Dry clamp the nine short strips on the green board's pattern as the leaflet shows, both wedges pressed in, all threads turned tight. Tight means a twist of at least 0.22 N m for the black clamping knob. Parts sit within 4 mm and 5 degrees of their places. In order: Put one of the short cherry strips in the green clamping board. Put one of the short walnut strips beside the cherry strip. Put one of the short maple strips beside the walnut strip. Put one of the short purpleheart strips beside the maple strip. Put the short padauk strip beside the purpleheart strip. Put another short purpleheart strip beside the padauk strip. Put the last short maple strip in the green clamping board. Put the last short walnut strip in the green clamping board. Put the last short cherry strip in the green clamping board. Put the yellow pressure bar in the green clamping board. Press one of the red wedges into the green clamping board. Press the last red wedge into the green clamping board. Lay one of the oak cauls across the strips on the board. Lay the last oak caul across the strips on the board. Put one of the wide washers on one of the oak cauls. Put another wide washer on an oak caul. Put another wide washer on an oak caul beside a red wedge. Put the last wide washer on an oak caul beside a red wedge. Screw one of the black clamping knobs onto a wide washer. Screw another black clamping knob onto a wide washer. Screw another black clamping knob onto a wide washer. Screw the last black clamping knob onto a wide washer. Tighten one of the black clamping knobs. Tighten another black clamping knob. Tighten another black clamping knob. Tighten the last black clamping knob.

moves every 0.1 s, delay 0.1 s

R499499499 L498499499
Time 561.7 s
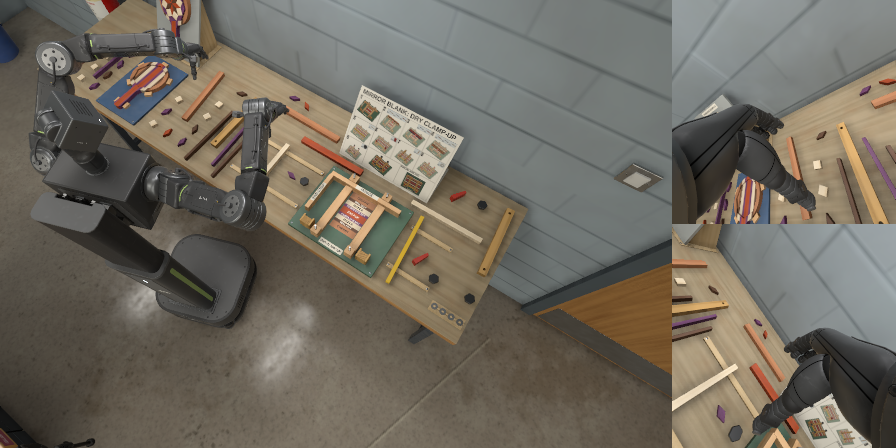C566 R454755457500600500525500597081t513490603i518589604m503590605r489590602l476588586e445723360 L386753516500600500475500403081t513510603i518411604m503410605r489410602l476412586e306703473

R500500499
R505505500501502501500e505509501
R513515503503504504500e512523503
R522527509504505506500e520539508
R525540518504506508500e525550517
R521550530502504507500e528557530
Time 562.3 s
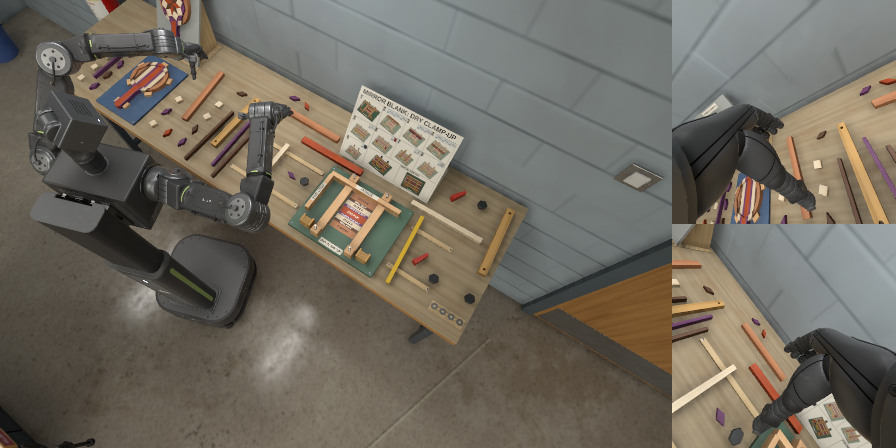C566 R460762459495600503529498596081t513490603i518589604m503590605r489590602l476588586e450734362 L385752516500600500475500403081t513510603i518411604m503410605r489410602l476412586e306703473

R511555544501502505500e528557544
R499553555499499501500e525549555
R488546561497497497500e518539562
R482535559497495493500e512525562 Le501501500
R482523551497495490500e507514555
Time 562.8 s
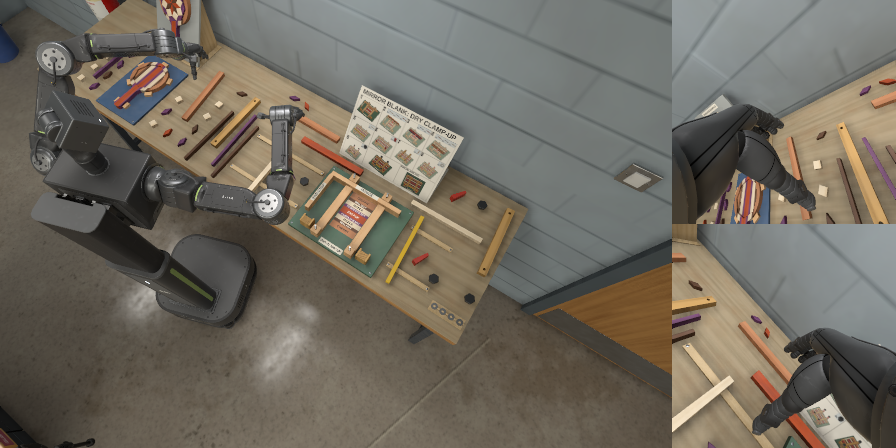C566 R463782477489599503530500595081t513490603i518589604m503590605r489590602l476588586e459751379 L386752516500600500475500403081t513510603i518411604m503410605r489410602l476412586e305703473

R485511538499496490500e503503542 Le502501501
R490505522499498493500 L499499498
R495501510500499496500
hold
hold
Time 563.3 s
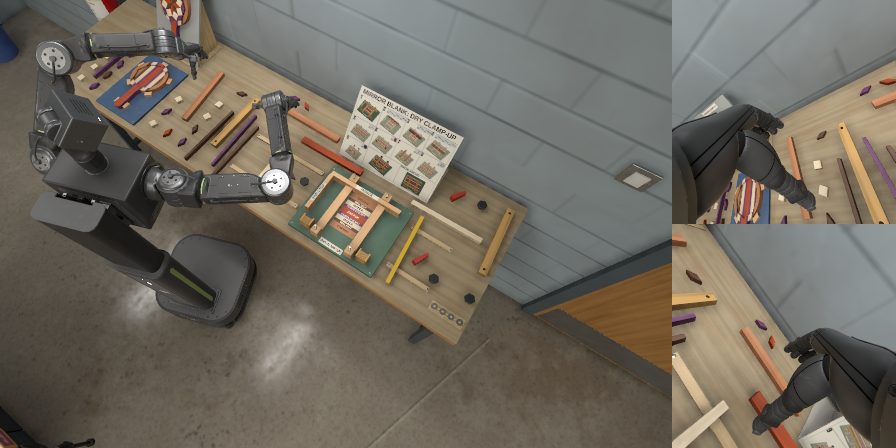C566 R458788492499600499525501597081t513490603i518589604m503590605r489590602l476588586e460755395 L386752516500600500475500403081t513510603i518411604m503410605r489410602l476412586e306703473

hold
R498499499
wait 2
Rr500496501
Ri501500500m501500500r500476499l501487505
Ri502500500r501450481l504461502
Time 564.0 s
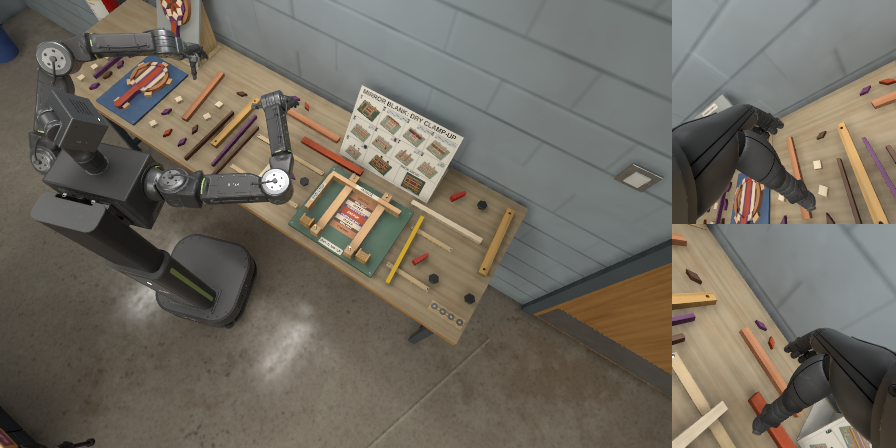C566 R458789492500600500525501597081t513490603i518589604m504590605r489581603l477585588e460755395 L386752516500600500475500403081t513510603i518411604m503410605r489410602l476412586e306703473

Rm502500500r502451459l506447481
Rr502473457l504462461
Rl502486465
Rl501499484
Rl500501495
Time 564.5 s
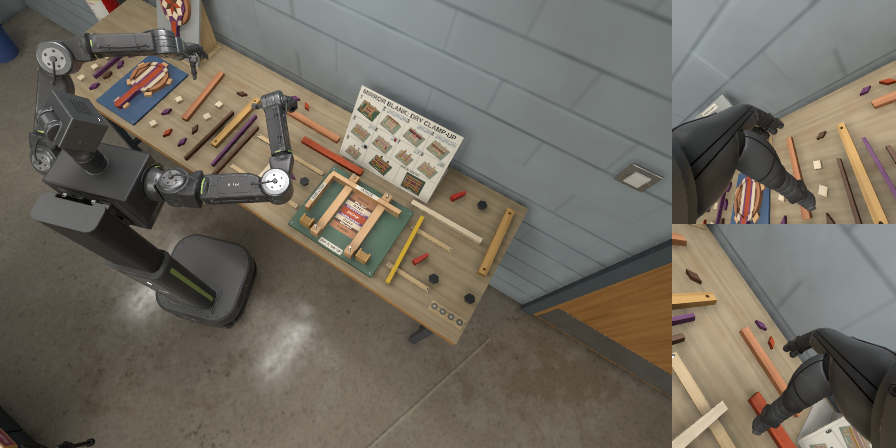C566 R458789492500600499525501597081t513489603i520589604m505590605r491534557l482532553e460755395 L386752516500600500475500403081t513510603i518411604m503410605r489410602l476412586e306703473

R503503504501502500500t500504501i500493501m500496500r500500499 L491502500
R512512517504507499500t500510501i500487501m500490500 L472507504
R522522529506512497500t500511501i500486501m500488500 L453513508
R527527537507516496500t500513500i500489500m500488500l501500499 L441516511
R529530539508517496500t500511500i500496500m500489500 L438517512e445505513
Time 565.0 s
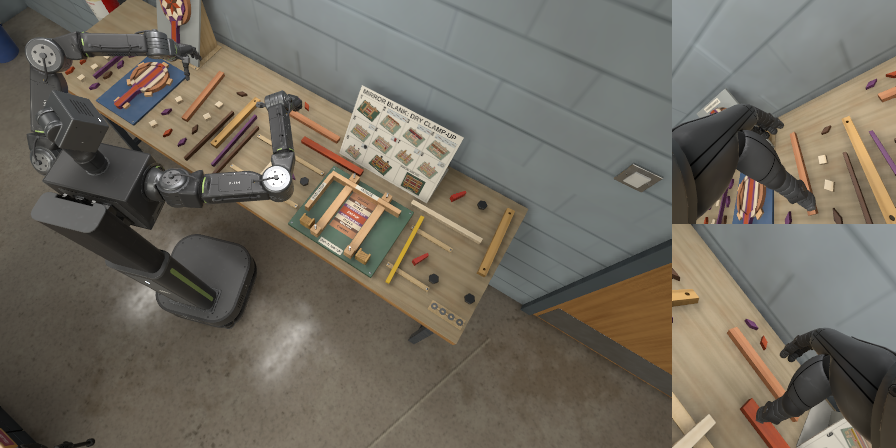C566 R465795500502600504536495593061t513502605i520573606m505577605r491534556l482533551e460757401 L373756519500600500475500403081t513510603i518411604m503410605r489410602l476412586e293701476

R529532539508517496500t500505500i500496500m500495500e494513535 L438517511
R528535536508516496500t500503500i500499500m500499500e493512535 L439517511
R523538530507513496500t500510499i500495499m500496499r500500499l500500499e492514532 L439517510
R518542523505510496500t500501500i501500500m500499500l500500501 L438518511
R510545514504507497500t500499500i501500500m500499500r501500500l500500501 L438517511
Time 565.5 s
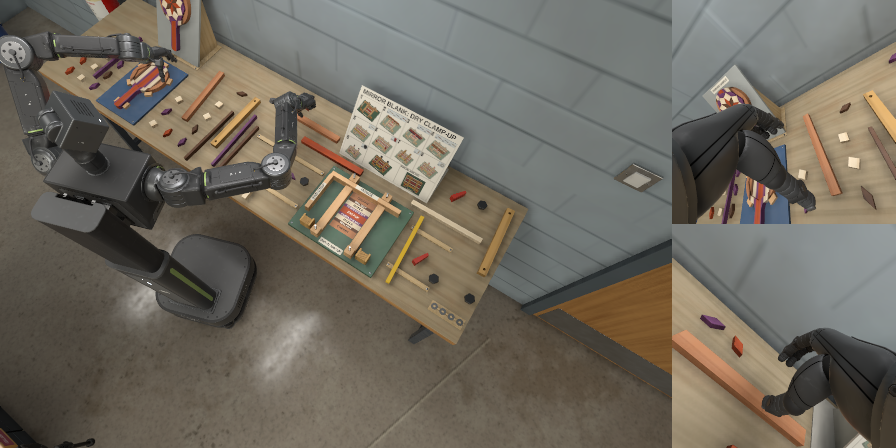C566 R476809515507599512554486583044t513512604i520568605m505570605r491534555l482533550e458761413 L350763524500600500475500403081t513510603i518411604m503410605r489410602l476412586e274704478

R505542507i500501500r500500501 L438518511e449515498
R501527502 L438518511e447523498
R500512500l500500499 L438517510e447528496
L438518510e446538495
L438517511e449539491
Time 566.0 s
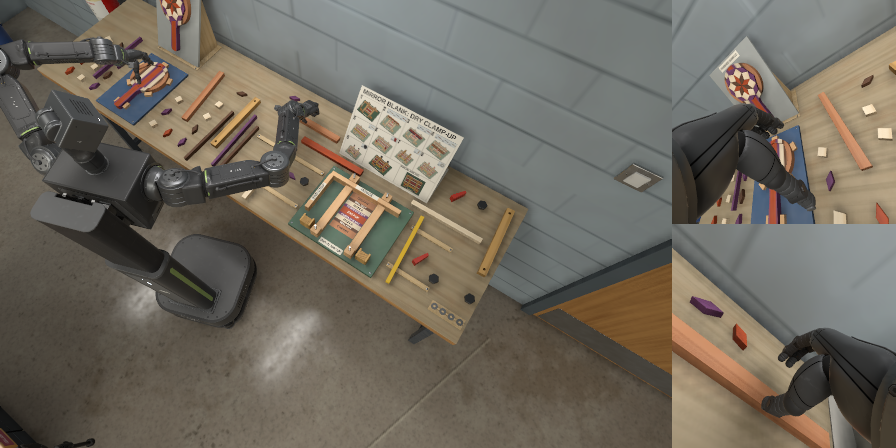C566 R479822518510598514557482580048t513509604i520569605m505570605r491533556l482533550e456767418 L321772529500600500475500403081t513510603i518411604m503410605r489410602l476412586e245716477

L439518511e452540487
L439518511e456541484
L439518511e461538481
L446515509e470528481
L465510505e482516487
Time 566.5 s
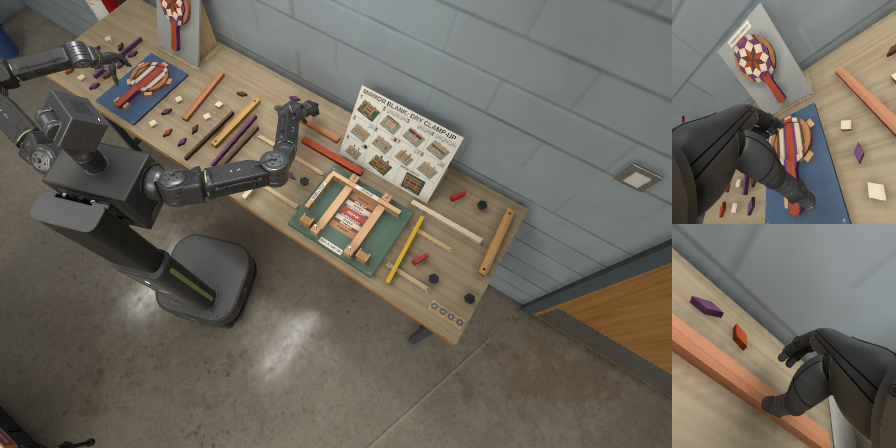C566 R478822518510598515557482580048t513509604i520569605m505570605r491533556l482533550e456767418 L295779535500600500475500403081t513510603i518411604m503410605r489410602l476412586e226732469

hold
hold
hold
hold
L499499499
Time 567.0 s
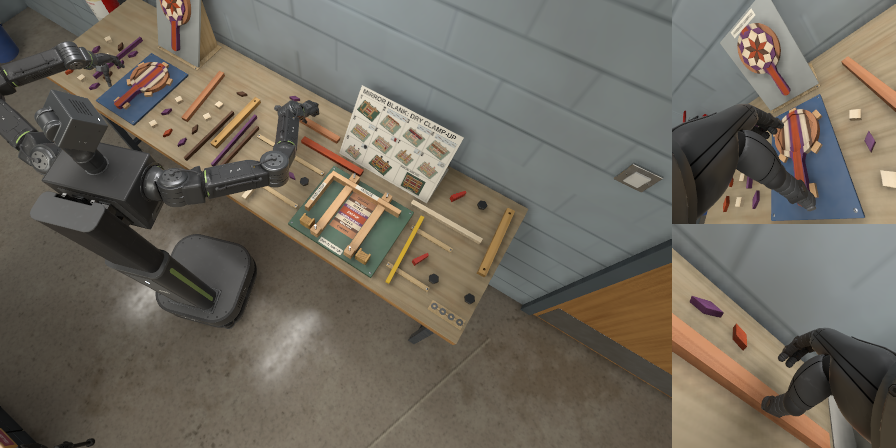C566 R479822518510598514557482580048t513509604i520569605m505570605r491533556l482533550e456767418 L291781535500600500475500403081t513510603i518411604m503410605r489410602l476412586e224734468

hold
R498498499
R499498498
R499498498
hold
hold
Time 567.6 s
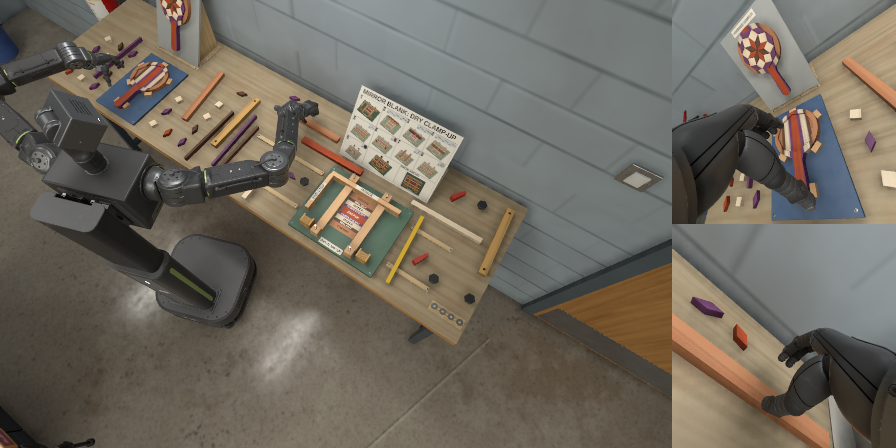C566 R478821518510598515557482580048t513509604i520569605m505570605r491533556l482533550e456767418 L291781535500600500475500403081t513510603i518411604m503410605r489410602l476412586e224734468

R499510500
R500521500500501500500t500503500i500497500m500497500
R499528500t500505500i500495500m500495500
R499528500t500505500i500495500m500495500
R499522499500500500500t500504500i500495500m500495500
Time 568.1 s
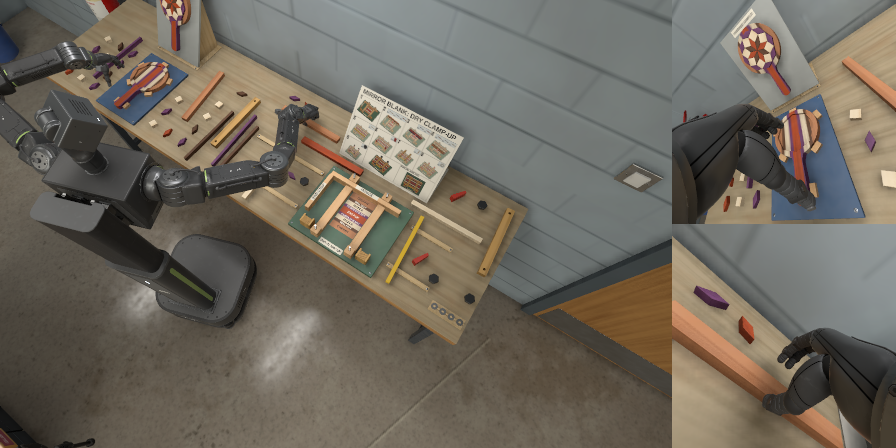C566 R478828518510598514558483580041t513512604i520566605m505566605r491533556l482533550e455769419 L291781536500600500475500403081t513510603i518411604m503410605r489410602l476412586e224734468

R499517499t500504500i500496500m500495500
R499509499t499500500i500500501m500499500
Rt500506499i500497499m500498499r500500499
Rt501513498i499493499m500494499r500500497l500500498
Rt501514497m500493498l501500498
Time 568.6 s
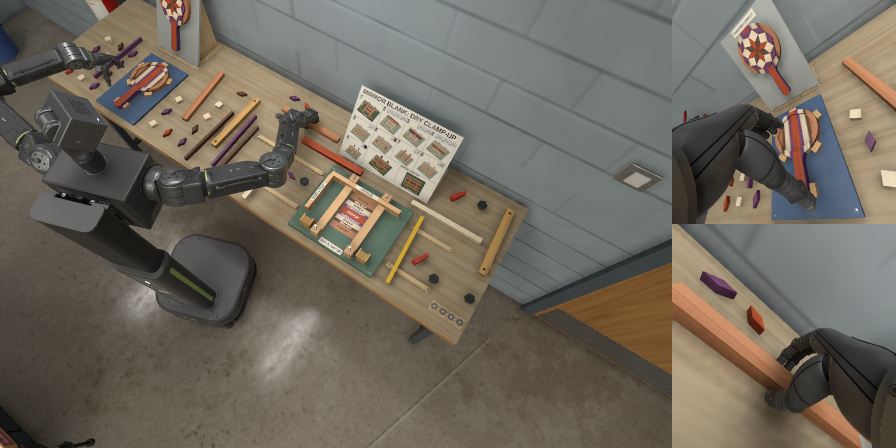C566 R478834518510598514558483580030t513518604i520561605m505561605r491533555l482533550e454772421 L291780535500600500475500403081t513510603i518411604m503410605r489410602l476412586e224734468

Rt501515496i499492498m500492498r500500497l501501498
Rt501517495i499491498m499492498l501501498
Rt501517495i499490498m499491498r500500498
Rt501518495r500500498l500500498
Rm500491497r500500498
Rt502518495r500500498l500500498
hold
Rr500501498l500501498
hold
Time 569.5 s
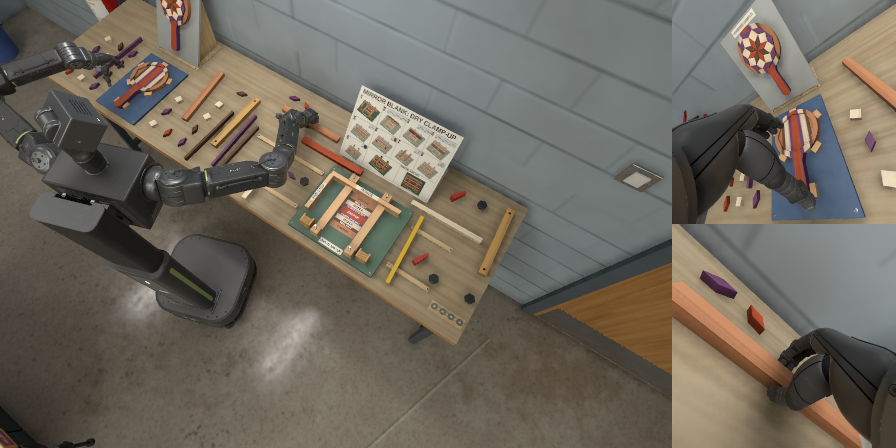C566 R478834518510598514558483580023t513522604i519558605m505558605r492534549l482534544e454772421 L291781535500600500475500403081t513510603i518411604m503410605r489410602l476412586e224734468

R500490499
R500474499
R500458499r500501499
R499449499
R499447496500499500500
R499448491
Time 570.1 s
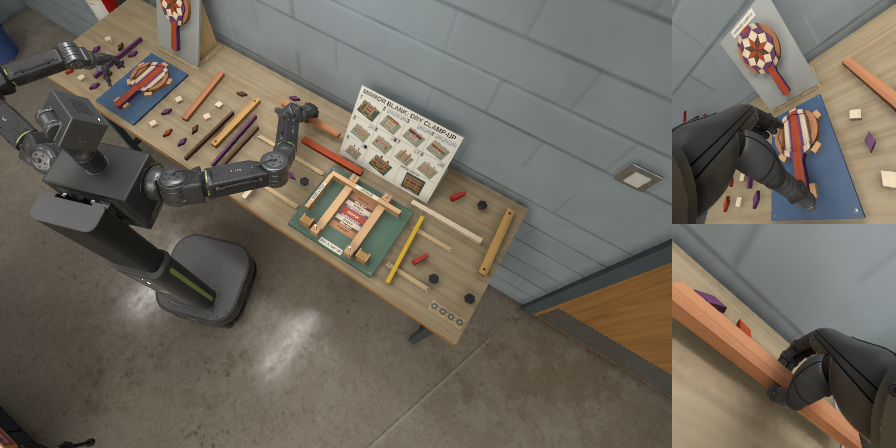C566 R478820518510598514558482580023t513522604i519558605m505558605r492535547l482535543e456766418 L291780535500600500475500403081t513510603i518411604m503410605r489410602l476412586e224734468

R500451480500497500500
R501455467500495500500
R501460455501493500500
R502465447501492500500
R506471444501491500500
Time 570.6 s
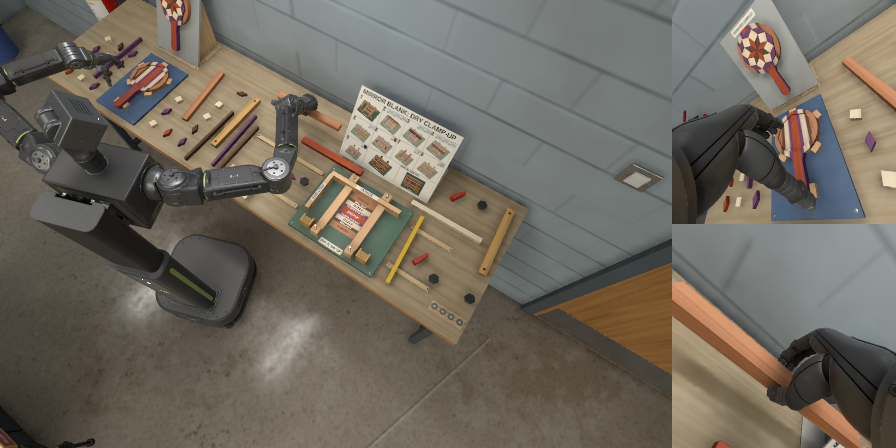C566 R478803508510598515553482583023t513522604i519558605m505558605r492535547l482535543e459760406 L291781536500600500475500403081t513510603i518411604m503410605r489410602l476412586e224734468

R514476444501489500500
R525485449501487500500
R538496457501486500500
R549507468502486500500
R556515480502486499500
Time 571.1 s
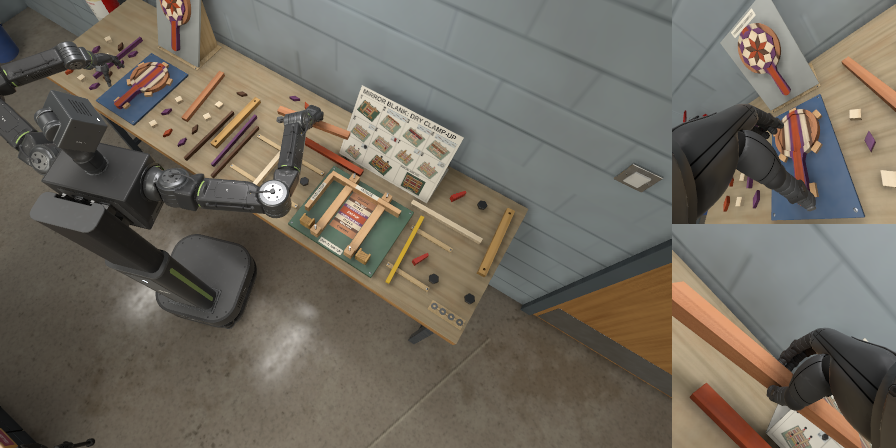C566 R486794486508598518539480590023t513522604i519558605m505558605r492535547l482535543e460754383 L291780535500600500475500403081t513510603i518411604m503410605r489410602l476412586e224734468

R547515489502489499500
R529509495
hold
hold
hold
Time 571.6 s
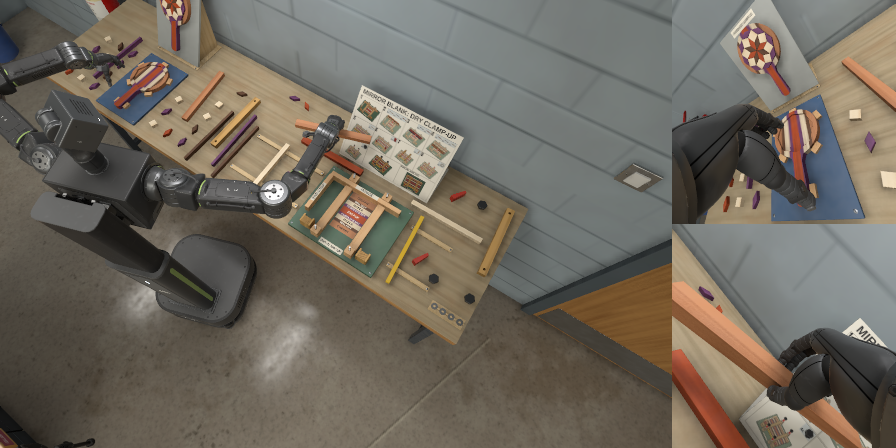C566 R503799481505598522526478594023t513522604i519558605m505558605r492535547l482535543e460755385 L291781536500600500475500403081t513510603i518411604m503410605r489410602l476412586e224734468

hold
Rt500518494i500490497r500501499
hold
R499500500
hold
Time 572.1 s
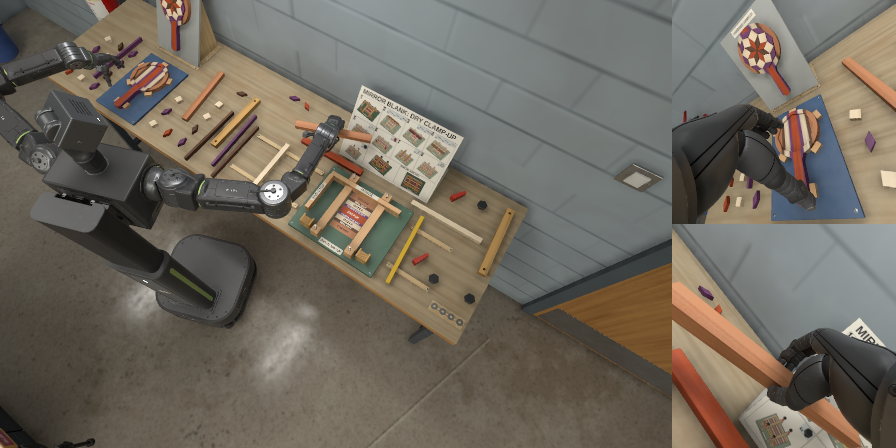C566 R503799481505598521526478594023t512522604i520557605m505558605r492536547l482535543e460755385 L291781535500600500475500403081t513510603i518411604m503410605r489410602l476412586e224734468

hold
hold
Rt503518494i499492498 B500500499
B498499491
B494499475
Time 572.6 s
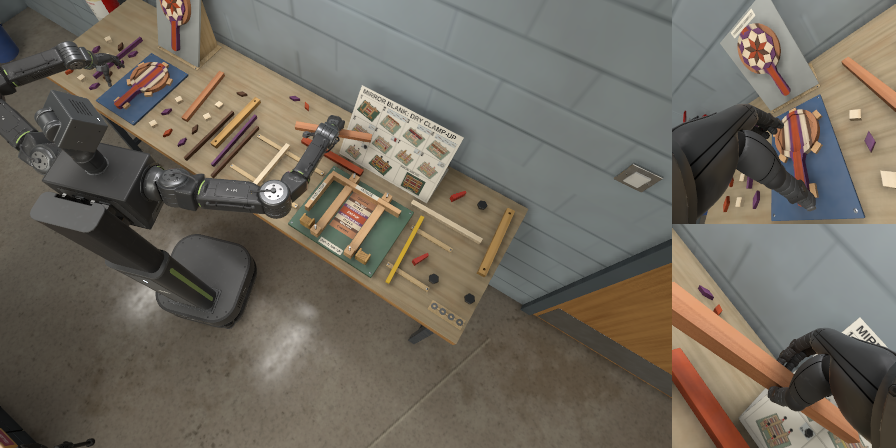C566 R503799481506598521526478594023t512522604i520557605m505558605r492536547l482535543e460756385 L291781536500600500475500403081t513510603i518411604m503410605r489410602l476412586e224734468

B489498458
B486498444
B484497436
B483497433
B484497436
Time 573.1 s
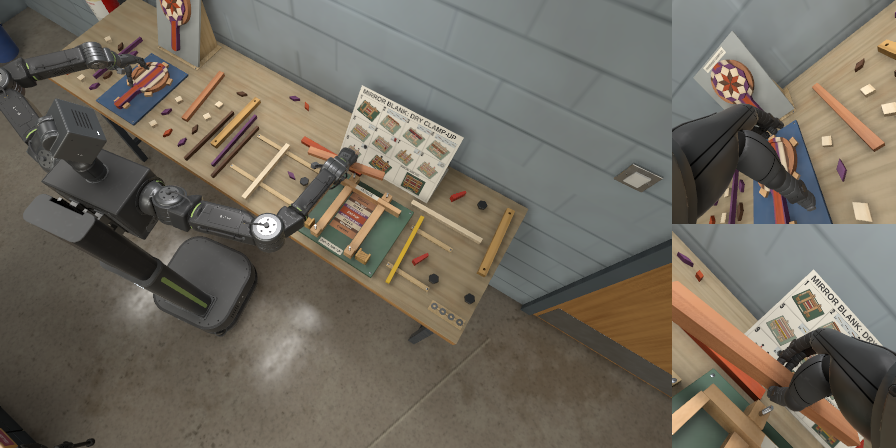C566 R517799434510597520545478586023t512522604i520557605m505558605r492536547l482535543e454755349 L322780532500600500455500411081t513510603i518411604m503410605r489410602l476412586e241734480

B486498445
B489498458
B493499474
hold
hold
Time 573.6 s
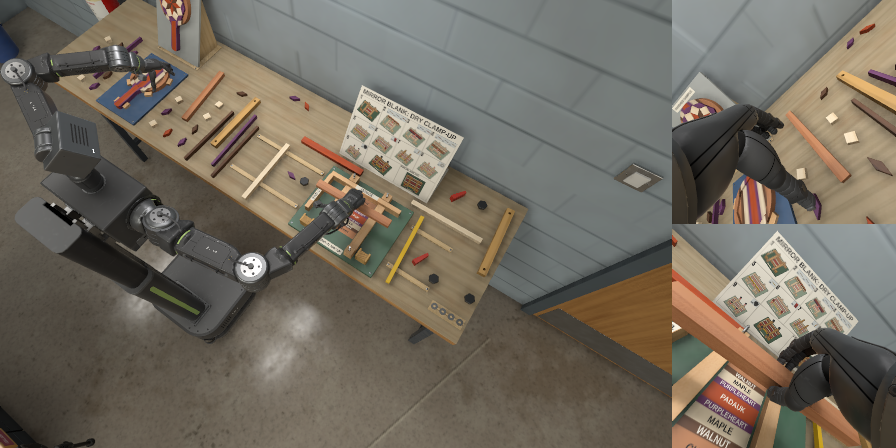C566 R521799404512597519556478580023t512522604i520557605m505558605r492536547l482535543e447756328 L340780527500600500444500417081t513510603i518411604m503410605r489410602l476412586e254734486

hold
hold
hold
Rt503518495i499491498
hold
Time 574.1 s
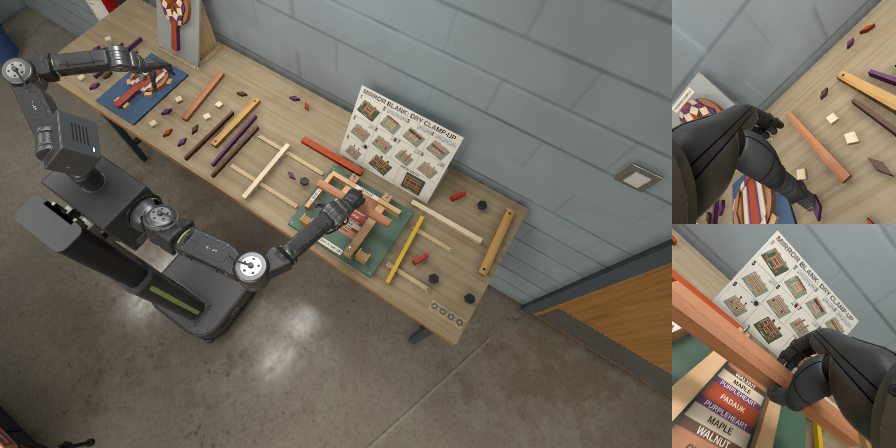C566 R521799404512598518556478580023t512522604i520557605m505558605r492536547l482535543e447756328 L340780527500600500444500417081t513510603i518411604m503410605r489410602l476412586e253734486

hold
R505506511
R511513521500499500500
R516518530
R517518531500499499500
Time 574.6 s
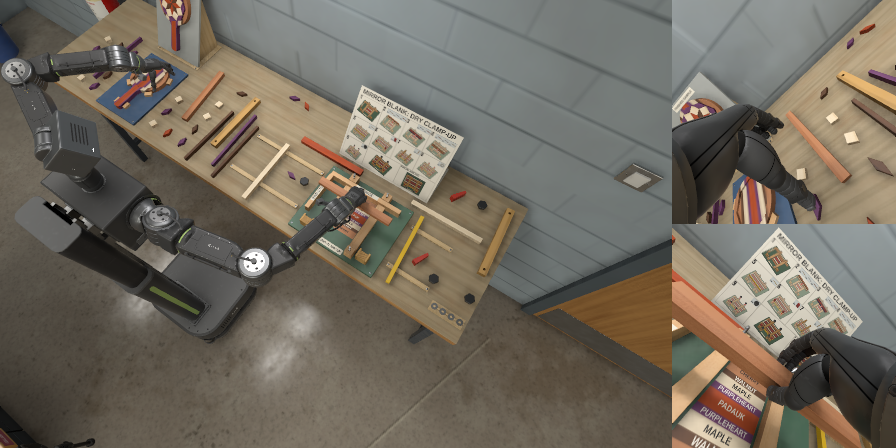C566 R524803410512598519555478580023t513522604i520557605m505558605r492536547l482535543e450758335 L340780527500600500444500417081t513510603i518411604m503410605r489410602l476412586e253734486

R511513522
hold
hold
hold
hold
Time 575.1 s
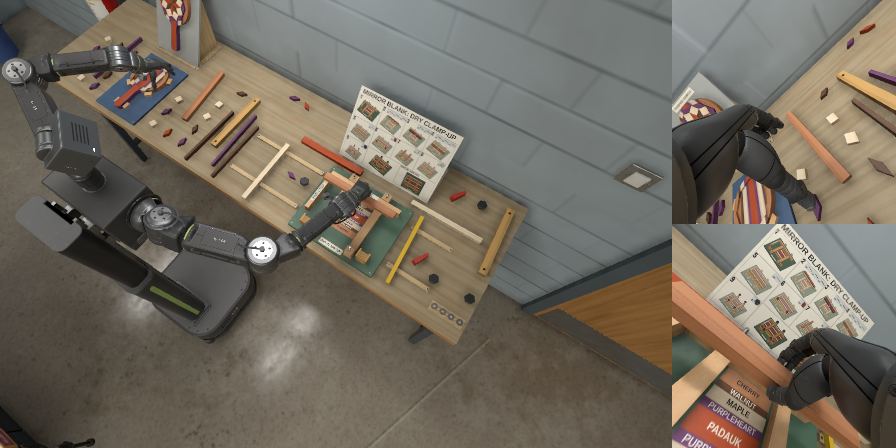C566 R527807416513597519555478581023t513522604i520557605m505558605r492536547l482535543e452761342 L340780527500600500444500417081t513510603i518411604m503410605r489410602l476412586e253734486

hold
hold
R501514498498500501500
R503528497497500502500
R503538497497500502500
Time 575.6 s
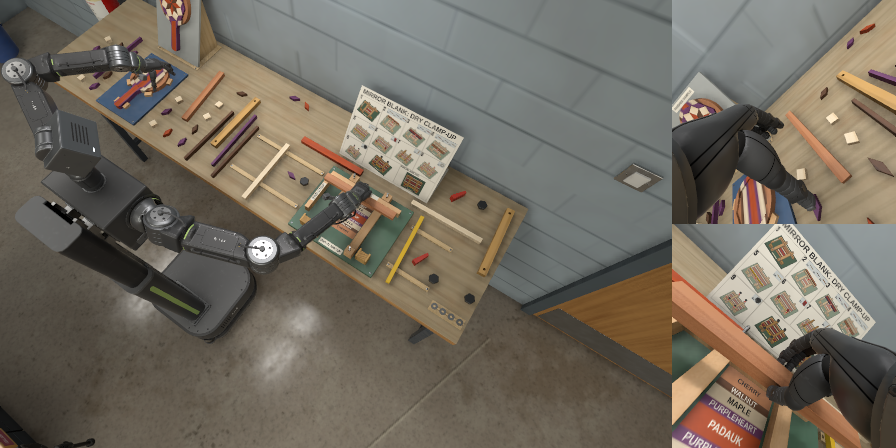C566 R527809415512598518555479581023t513522604i520557605m505558605r492536547l482535543e452761342 L340780527500600500444500417081t513510603i518411604m503410605r489410602l476412586e253734486

R501537498
R499530499
R497522499499500500500
R496513501
R495506502t501514496i499493498m500494498
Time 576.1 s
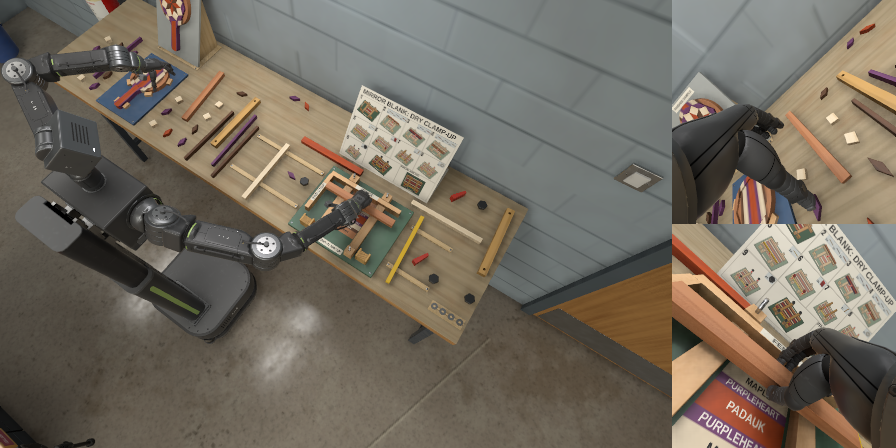C566 R528823415510598515555482581023t514522604i520557605m505558605r492536547l482535543e453767347 L340780527500600500444500417081t513510603i518411604m503410605r489410602l476412586e253734486

Rt500505499i500498499m500498499
Rt500499500i500501500m500501500
Rt500499500i500501500m500501500
Rt500498500i500502500m500502500
Rt500498500i500502500m500502500
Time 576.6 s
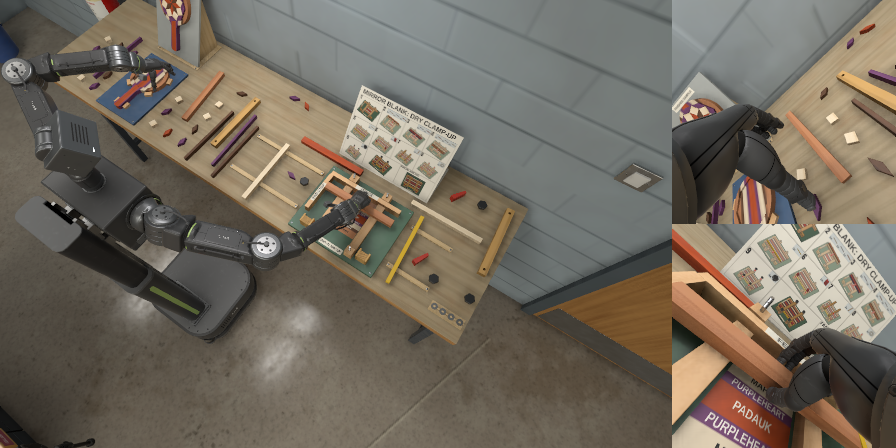C566 R527824415510598515555482581027t513520604i520559605m506560605r492536547l482535543e453767347 L340780527500600500444500417081t513510603i518411604m503410605r489410602l476412586e253734486

Rt501496500i500504500m500503500
Rt500496500i500503500r500500501l500500501
Rr500499503l500499503
Rr500498506
R499499499501500499500t499497500i500502500m500503500r500500504l501499504
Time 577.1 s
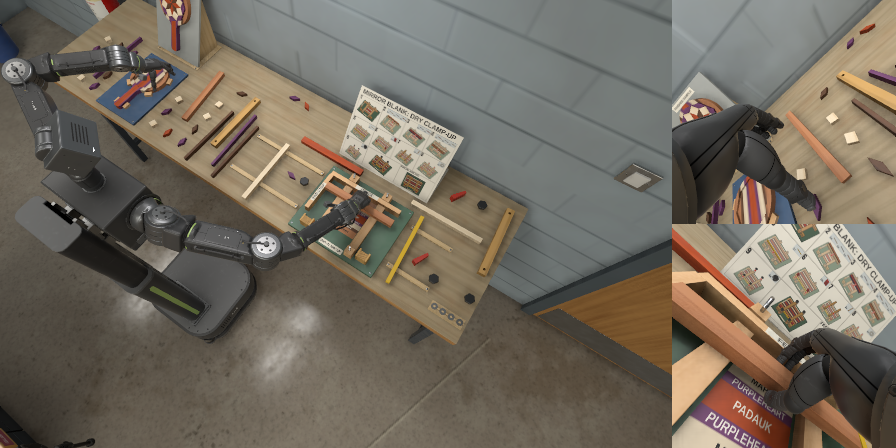C566 R527824415510598515555482581035t513515604i520563605m506563605r492535549l482534545e453767347 L340780527500600500444500417081t513510603i518411604m503410605r489410602l476412586e253734486

R498498499506500496500i500503500r500500502l500500503
R498496498512500493500m500503500r500500502
R497495497516500490500t500496500i500504500m500504500l500500501
R498494496517500489500t500497500l500500501
R499495498516500489500r500499502l501499502
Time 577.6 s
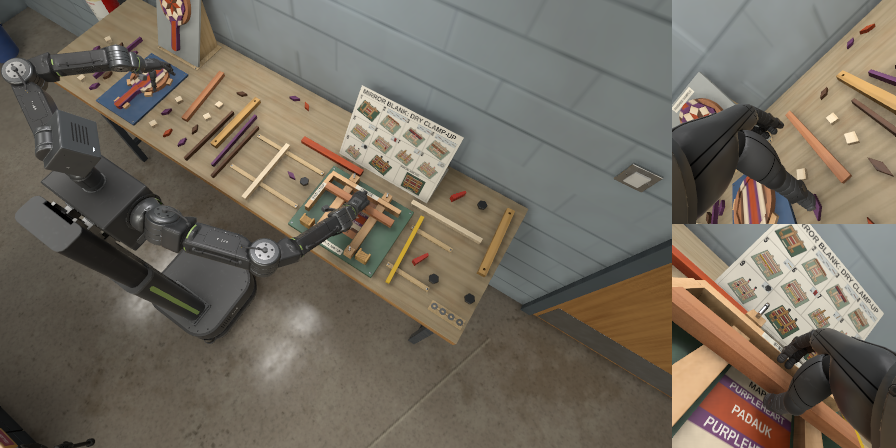C566 R527823415520593530552464577045t513511604i520568605m506568605r492534553l482534549e451769341 L340780527500600500444500417081t513510603i518411604m503410605r489410602l476412586e253734486

R501495500515501490500r500500502l500500501
R505497506511501493500l500500501
R509498512r500500501
R511499517502500498500
R512499519
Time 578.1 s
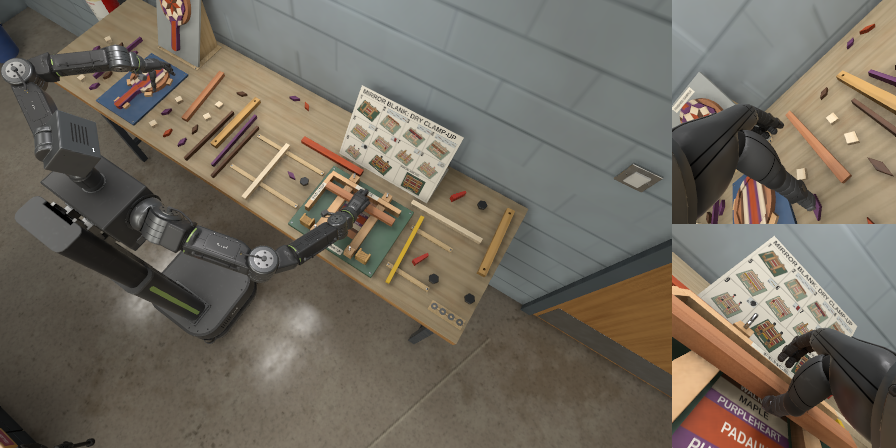C566 R530822418529586543549449571046t513510604i520569605m506569605r492534556l482533550e449775340 L340780527500600500444500417081t513510603i518411604m503410605r489410602l476412586e253734486

R509499516
R506499512
R503498506
hold
hold
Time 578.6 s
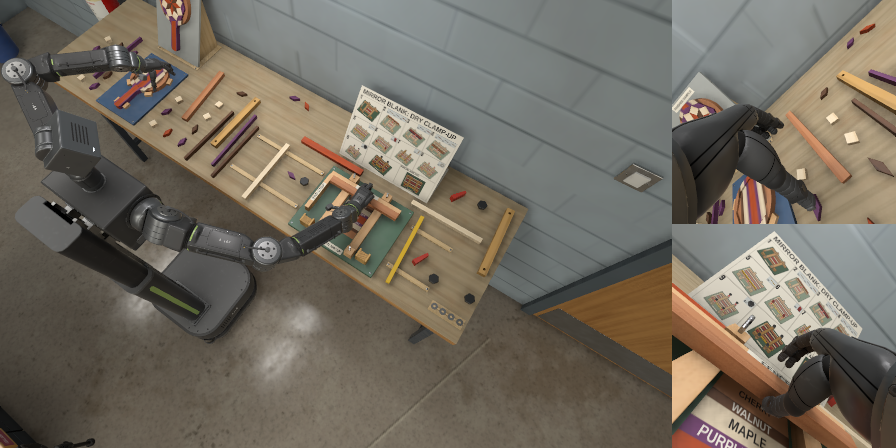C566 R533822424529586543548448571047t512509604i520569605m506569605r492534556l482533550e450778349 L340780527500600500444500417081t513510603i518411604m503410605r489410602l476412586e253734486

hold
Rt500502500
Rt500503500
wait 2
Rt500504500 Li501500500r500507501l500501501
Lm501500500r500532497l501517506
Li502500500m502500500r501553476l505544499
Rt500505500 Lr502545460l506552476
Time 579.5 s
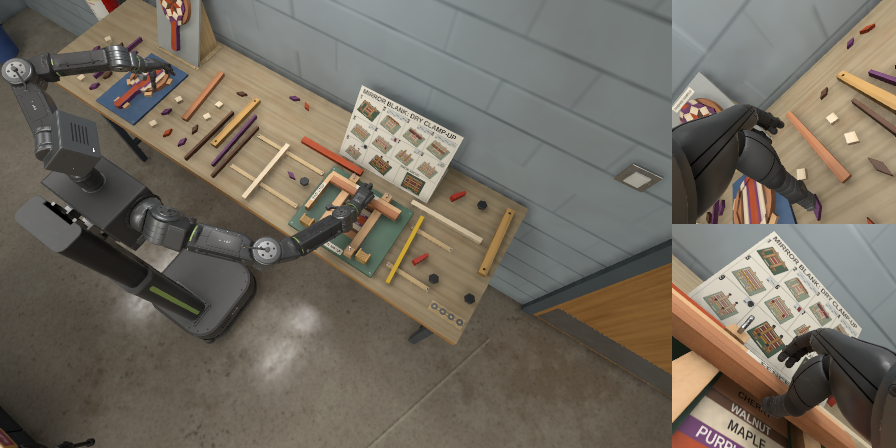C566 R533822424529586543548448571047t513509604i520569605m506569605r492534556l482533550e451778349 L340780527500600500444500417081t513510603i519411604m504410605r490433602l477424591e253734486

Lr501521460l504533460
Ll501510469
Ll500499485
Lr500499497
R498499498 L502502497500504499500t500495501i500508501m500506500r500500498
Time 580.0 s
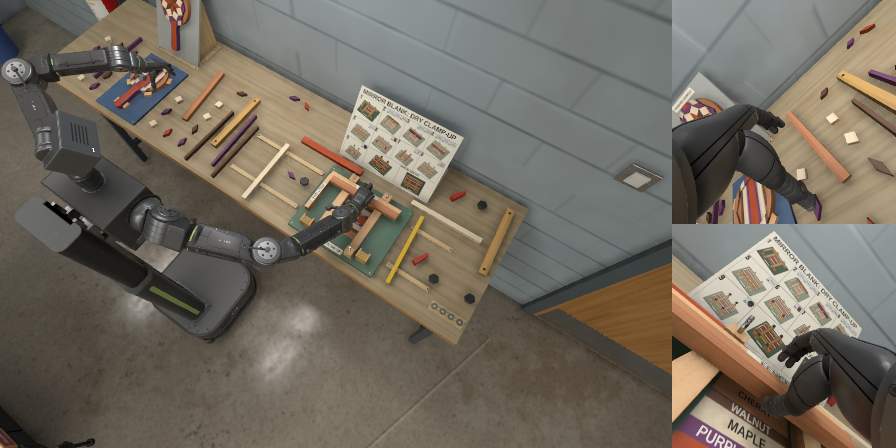C566 R533822424529586543548448571047t513509604i520569605m506569605r492534556l482533550e451778349 L340780527500600500444500417081t513511603i520411604m505410605r491466557l482467552e253734486

R495499493t500505500 L507506494500512498500t500489501i500514501m500511500
R493491490 L511511490501519498500t500489501i500513500m500512500
R492479489 L513513488501523497500t500488500i500511500m500512500
R493464492t500498500 L514513487501524497500t500488500i500512500m500512500
R494454496500500501500t500497500 L514513488500524497500t500488500i500512500m500512500
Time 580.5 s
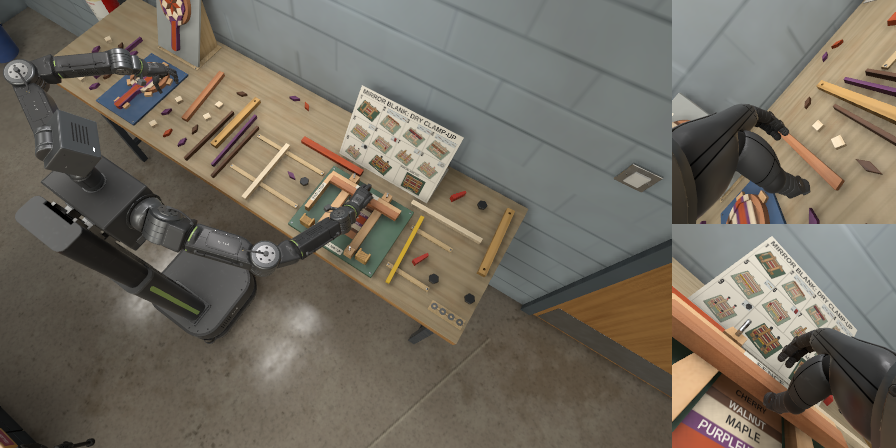C566 R531818421529586542548448571043t513514604i520569605m506569605r492534556l482533550e450775344 L344784524502600501427502432056t513496605i520429605m505426605r491466555l482467550e253736487

R486452503496499503500t500497500 L514514489500523496500t500488500i500505500m500511500
R472457510491499507500 L514514489500523496500t500496500i500504500m500505500
R458466515486499510500 L515514488500524496500t500497500m500504500
R450473517483501512500 L514513488501524497500t500501500i500501500m500501500e511505507
R446477519482501512500 L514513488501524497500t500492499i500504500m500505499r500500499l501500499e512503507
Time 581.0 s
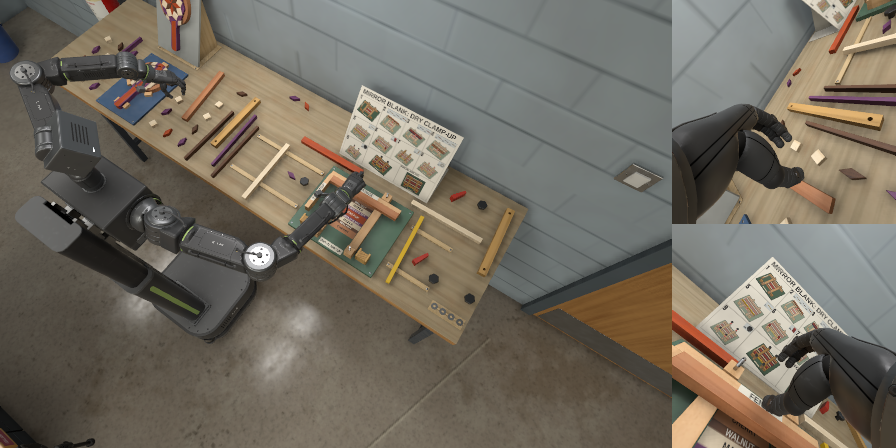C566 R518800425520593531552464578046t513511604i520569605m506569605r492534556l482533550e451759336 L351791518507600499406506465033t513485605i520439605m505439605r491466555l482467550e256740489

R443478521482501512500 L515513488500523496500t500498500i500501500m500501500r501500500
R441478522484500511500 L515514488500523496500t500494499i500503499m500503499
R439479523486500509500 L515514488500524496500t500501500i500499500m500499500r500500501
R438479523489500508500 L514514488501524497500
R438479522492500506500 L514513488501524497500m500498501
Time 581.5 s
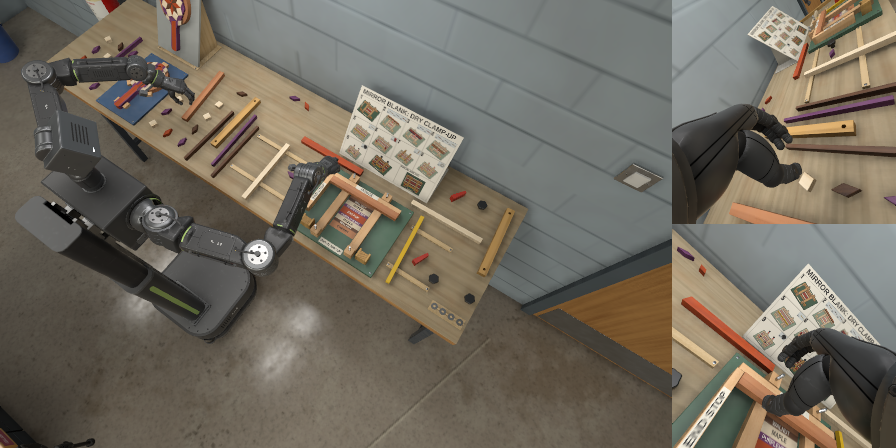C566 R496792432507599510556488582046t513510604i520569605m506569605r492534556l482533550e452757339 L358796514510599497401510496027t513480604i520441605m505441605r492466556l483467550e260742492

R438480522494499505500 L515513488501524497500
R437480521495499504500 L515513488500524496500
R437480521496499504500 L515514488500524496500
R437480522497499503500e506493529 L515514488500523496500
R448484518497499503500 L515519488501523497500
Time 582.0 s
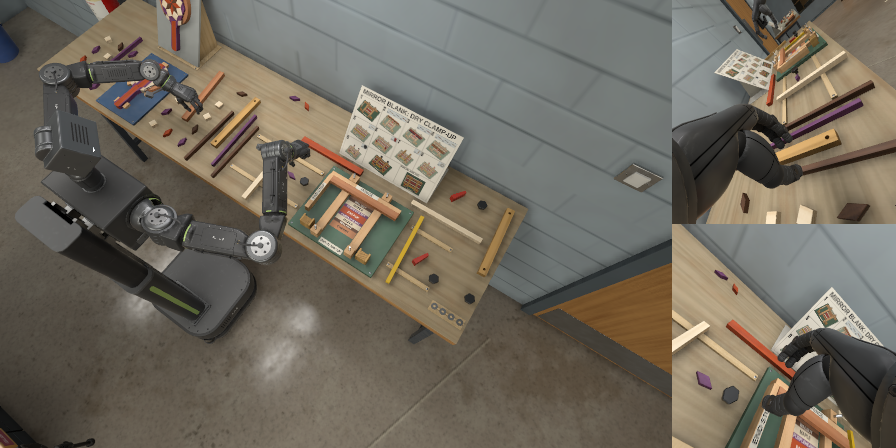C566 R470783442502600502557497582046t513510604i520569605m506569605r492534556l482533550e454756346 L365802509513599493406515532029t513482604i520440605m505439606r492466556l483467550e269749496

R467490510 L515526489501522497500
L512537490501519498500
L508546493500513498500e522526503
Re500497502 L504542495e517522502
R499499500500500500500 L501527498
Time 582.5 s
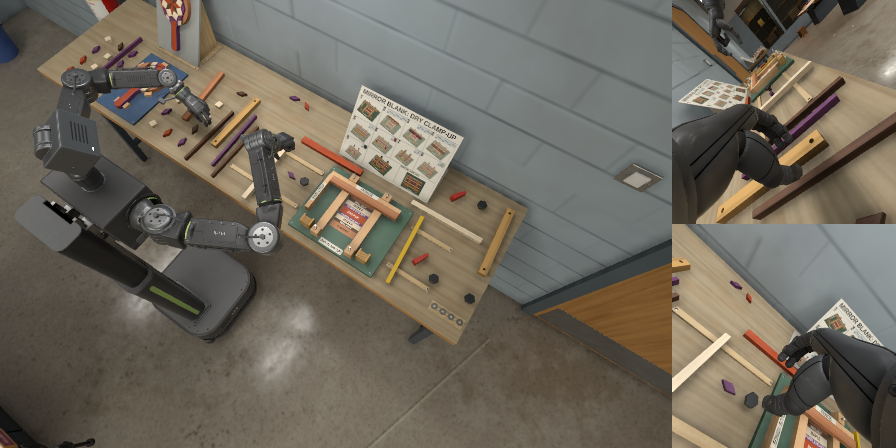C566 R459780445500600500556500583046t513510604i520569605m506569605r492534556l482533550e455754352 L370817505514598489419518557029t513482604i520440605m505439606r492466556l483467550e280758499

L499510499
R498499499 L498502499501500500500
hold
hold
L497510499t500499500i500501500m500501500
